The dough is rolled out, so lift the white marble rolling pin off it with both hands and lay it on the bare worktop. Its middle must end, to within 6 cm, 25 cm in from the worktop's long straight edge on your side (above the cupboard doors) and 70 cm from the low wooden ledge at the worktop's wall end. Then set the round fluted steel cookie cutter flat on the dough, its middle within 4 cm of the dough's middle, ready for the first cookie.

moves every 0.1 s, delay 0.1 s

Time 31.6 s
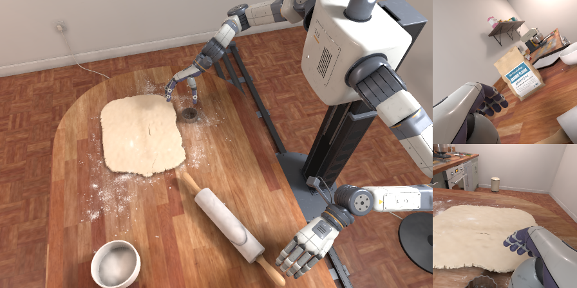C554 R472716460486585450401489511087t515496624i521598626m504598626r488598621l472598606e530695559 L548703306456582463563557553062t515492624i521415625m504415625r487415622l472412609e666689347

R522497502500508500500l500501500
R512499501
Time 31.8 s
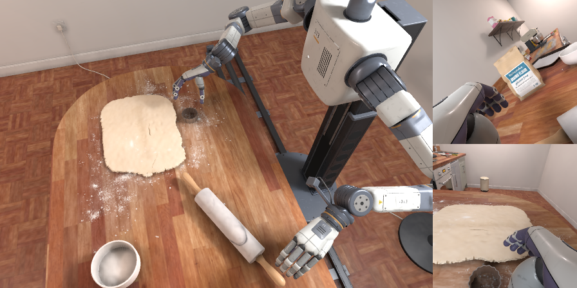C554 R476715460482585451402489517087t515495624i521598626m504598626r488599622l472598605e530696559 L548703306456582463563557553062t515492624i521415625m504415625r487415622l472412609e666689347

hold
hold
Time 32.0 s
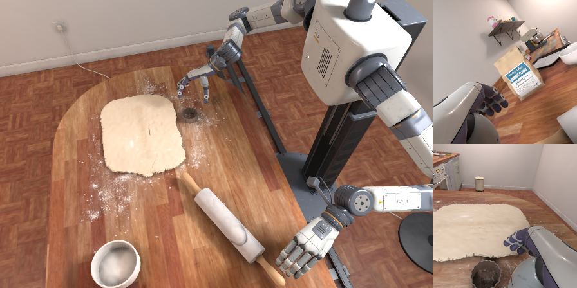C554 R479715461480585451403489521087t515495624i521598626m504598626r488599622l472599605e530697558 L548703306456582463563557553062t515492624i521415625m504415625r487415622l472412609e666689347

R500500500
R500501499t500501500r500499500l500499501
